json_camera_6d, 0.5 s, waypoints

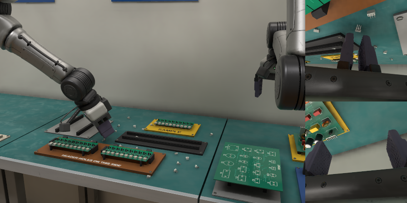R 364 -22 899, 7 92 38, -83 -16 53, 94. L -143 90 944, 39 80 46, -49 -24 84, 12. Base. Camera 1186, 0 -96 -28
{"right": {"position": [0.364, -0.022, 0.899], "rotation": [-0.552, 0.359, -0.753, -0.831, -0.156, 0.534], "gripper": 0.094}, "left": {"position": [-0.143, 0.090, 0.944], "rotation": [-0.781, 0.549, -0.296, -0.488, -0.241, 0.839], "gripper": 0.012}, "base": [0.000, 0.000, 0.000]}

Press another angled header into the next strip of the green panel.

{"right": {"position": [0.364, -0.022, 0.899], "rotation": [-0.550, 0.359, -0.754, -0.832, -0.158, 0.532], "gripper": 0.094}, "left": {"position": [-0.142, 0.095, 0.944], "rotation": [-0.782, 0.547, -0.298, -0.490, -0.244, 0.837], "gripper": 0.012}, "base": [0.000, 0.000, 0.000]}
